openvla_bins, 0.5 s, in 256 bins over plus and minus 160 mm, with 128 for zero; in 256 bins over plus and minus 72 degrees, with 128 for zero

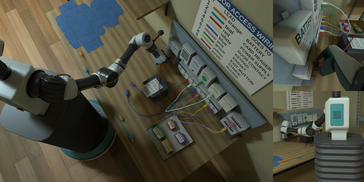R 198 -207 1311, 53 4 84, 39 88 -29, 6, tips 14 32 123, 16 62 126, 7 45 63, -10 43 56, -22 42 51. Base. Camera 1216, -5 -36 -93

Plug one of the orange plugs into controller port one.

111 126 93 125 120 122 22 129 126 129 128 129 128 128 128 133 128 125 133 128 126 131 128 128 128
